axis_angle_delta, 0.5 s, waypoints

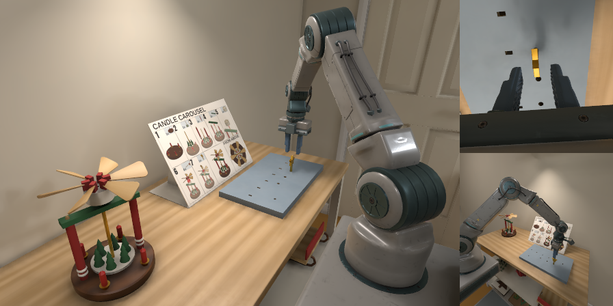R 429 -417 114, 0 0 -100, -100 0 0, 32. Base. Camera 58 556 544, 51 -76 -40, -83 -56 -1

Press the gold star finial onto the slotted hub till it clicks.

position: 0.2 0.0 -2.4; rotation: -0.57 -0.19 0.80 0.1
base: 0.0 0.0 0.0
